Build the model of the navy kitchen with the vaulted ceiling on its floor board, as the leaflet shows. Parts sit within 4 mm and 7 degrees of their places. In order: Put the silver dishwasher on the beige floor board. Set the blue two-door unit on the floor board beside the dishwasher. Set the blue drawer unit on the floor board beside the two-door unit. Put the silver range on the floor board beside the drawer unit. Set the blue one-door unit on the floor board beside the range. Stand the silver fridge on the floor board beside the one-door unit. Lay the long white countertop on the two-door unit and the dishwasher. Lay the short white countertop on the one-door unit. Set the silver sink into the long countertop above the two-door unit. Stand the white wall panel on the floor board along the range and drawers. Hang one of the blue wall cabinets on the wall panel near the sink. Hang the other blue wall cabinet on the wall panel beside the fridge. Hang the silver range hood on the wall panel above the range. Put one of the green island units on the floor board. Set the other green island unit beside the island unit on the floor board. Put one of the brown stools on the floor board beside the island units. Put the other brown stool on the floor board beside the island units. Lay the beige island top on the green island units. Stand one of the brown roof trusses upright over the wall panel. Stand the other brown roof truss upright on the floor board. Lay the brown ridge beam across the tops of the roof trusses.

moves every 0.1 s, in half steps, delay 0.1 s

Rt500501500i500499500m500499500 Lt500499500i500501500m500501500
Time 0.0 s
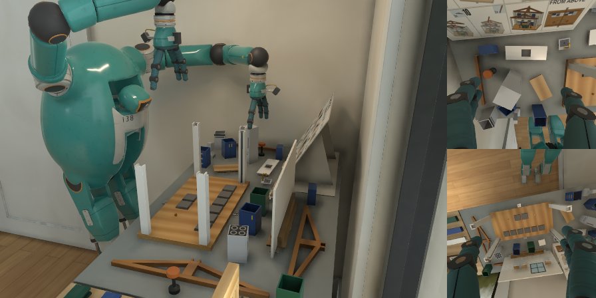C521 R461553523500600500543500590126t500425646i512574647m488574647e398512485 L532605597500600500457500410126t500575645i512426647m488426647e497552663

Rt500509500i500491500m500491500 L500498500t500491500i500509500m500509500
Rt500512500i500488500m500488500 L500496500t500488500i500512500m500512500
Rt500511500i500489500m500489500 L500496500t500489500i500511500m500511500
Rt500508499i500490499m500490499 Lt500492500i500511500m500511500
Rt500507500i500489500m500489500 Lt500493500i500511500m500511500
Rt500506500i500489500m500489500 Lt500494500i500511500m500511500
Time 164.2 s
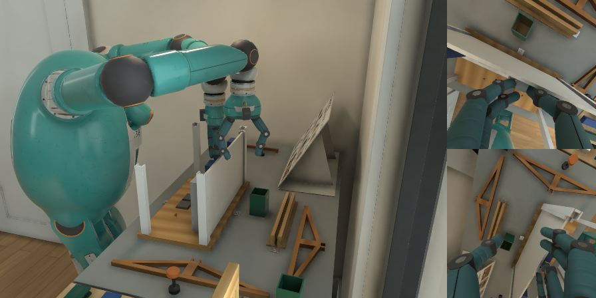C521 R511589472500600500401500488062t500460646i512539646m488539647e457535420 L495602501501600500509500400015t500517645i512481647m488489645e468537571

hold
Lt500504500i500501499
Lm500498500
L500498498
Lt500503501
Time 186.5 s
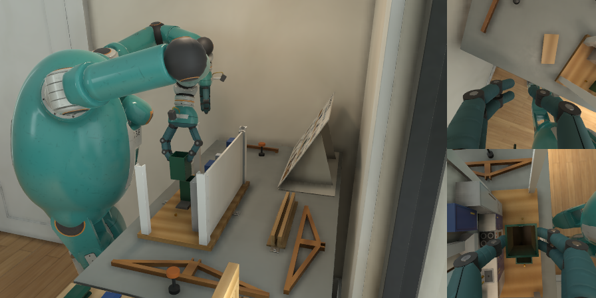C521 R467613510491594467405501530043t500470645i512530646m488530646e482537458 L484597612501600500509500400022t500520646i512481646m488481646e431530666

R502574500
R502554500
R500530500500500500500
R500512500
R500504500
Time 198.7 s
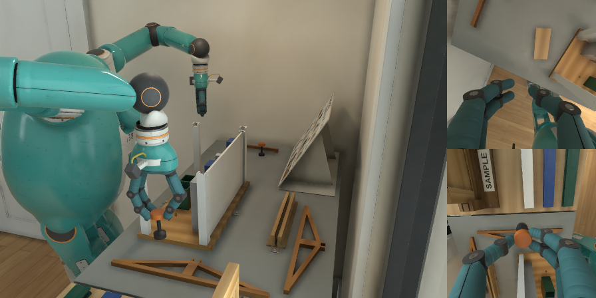C521 R468598412500600500405500530021t500481645i512520646m488518646e395529395 L480597603501600500509500400022t500520646i512481646m488481646e428530657

hold
hold
hold
hold
R498498518502500498500
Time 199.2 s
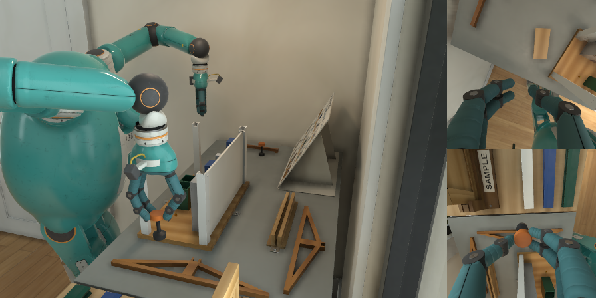C521 R468598412500600500405500530021t500481645i512520646m488518646e395529395 L480597603501600500509500400022t500520646i512481646m488481646e428530657

R498498540
R497500568
R495502590
R494500604
R495500612
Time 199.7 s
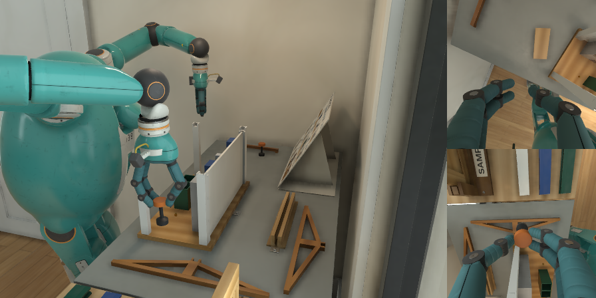C521 R467598431501600501405501530021t500481645i512520646m488518646e401528395 L480597603501600500509500400022t500520646i512481646m488481646e428530657

R495502614
R495502616t500511496i500489496m500492497
R495502614t500512496m500491497
R495502614t500513495i500488496m500490497
R493506614t500515494i500487495m500489496e616496544
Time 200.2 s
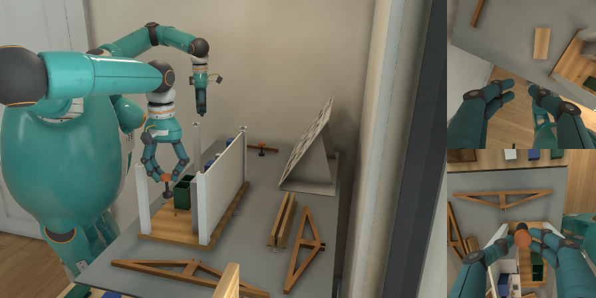C521 R465598462501600500404501530020t500481645i512519646m488518646e426529399 L480597603501600500509500400022t500520646i512481646m488481646e428530657

R493514614e621492560
R495530610
R496550602m500490497
R496568584
R497582568
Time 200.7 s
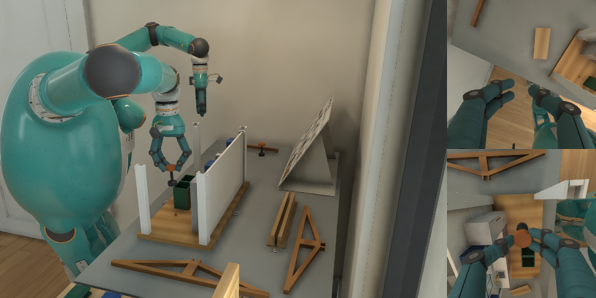C521 R464609490501600500405501530020t500481645i512519646m488518646e458532418 L480597603501600500509500400022t500520646i512481646m488481646e428530657

R498584540e555548552
R498582518
R500566504
R500550500500500500500
R500528498
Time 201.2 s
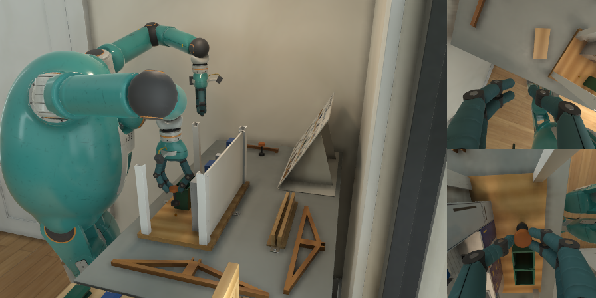C521 R464628496501600500405500530020t500481645i512519646m488518646e468544425 L480597603501600500509500400022t500520646i512481646m488481646e428530657

R500512500
hold
hold
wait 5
R500498500
hold
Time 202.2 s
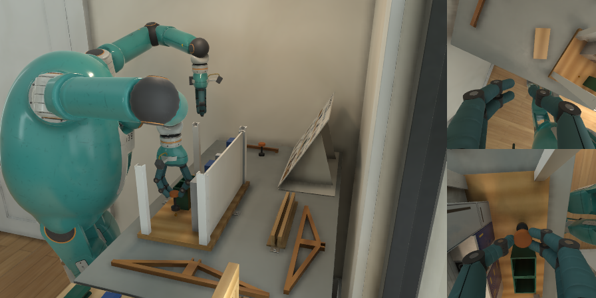C521 R464630496501600500405501530020t500481645i512519646m488518646e468545425 L480597603501600500509500400022t500520646i512481646m488481646e428530657

hold
hold
R502506500502502502500
R502514502502502504500
R500516500
R500514500
